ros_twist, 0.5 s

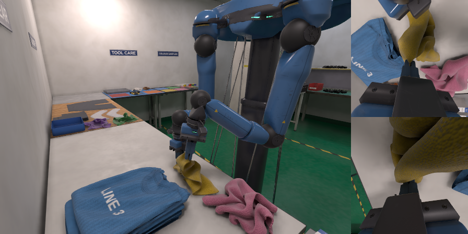R 326 -120 813, 0 0 -100, 99 14 0, 5. L 390 14 926, 18 -6 -98, -77 62 -18, 4. Base. Camera 807 483 1278, -58 -76 -29, -80 60 -1

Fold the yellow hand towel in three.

right_twist: {linear: {x: 0.015, y: -0.005, z: 0.071}, angular: {x: 0.02, y: -0.12, z: -0.05}}
right_gripper: {position: 0.003}
left_twist: {linear: {x: -0.002, y: 0.024, z: 0.014}, angular: {x: -0.04, y: -0.06, z: 0.30}}
left_gripper: {position: 0.004}
cmd_vel: {linear: {x: 0.000, y: 0.000}, angular: {z: 0.000}}
